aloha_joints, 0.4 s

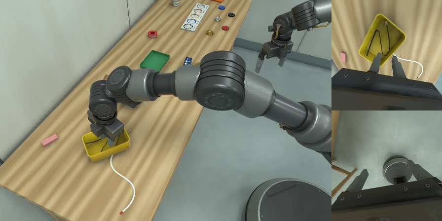R joints 126 -19 -129 75 -46 45 -169, 520 87 76, 0 0 -100, 0 -100 0, 110. L joints -32 130 -34 62 -20 52 44, 390 820 96, 10 10 -99, -87 -47 -13, 30. Torso joints 573. Camera -111 812 792, 60 -23 -77, -36 -93 0
[-0.560, 2.270, -0.600, 1.080, -0.349, 0.914, 0.761, 0.27, 2.207, -0.337, -2.245, 1.310, -0.804, 0.793, -2.958, 1.00, 0.573]

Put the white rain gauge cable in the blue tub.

[-0.498, 2.285, -0.788, 1.143, -0.145, 0.968, 0.300, 0.27, 2.207, -0.337, -2.245, 1.310, -0.803, 0.792, -2.958, 1.00, 0.573]
